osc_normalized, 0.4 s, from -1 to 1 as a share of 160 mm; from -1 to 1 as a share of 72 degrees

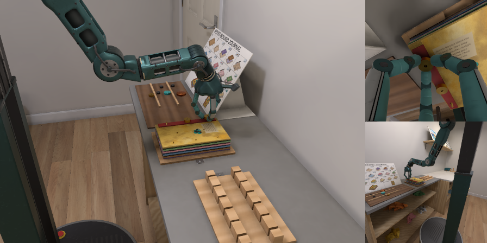R 550 23 77, 0 0 -100, -85 -53 0, 19, tips 0 -18 151, 15 9 151, -16 9 152. Base. Camera 211 -948 630, 21 84 -49, 97 -25 0

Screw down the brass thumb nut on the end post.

[0.003, 0.000, -0.002, 0.003, -0.002, -0.225, 0.66, 0.000, -0.044, 0.010, 0.049, 0.028, 0.016, -0.050, 0.032, 0.018, 0.000, 0.000, 0.000]
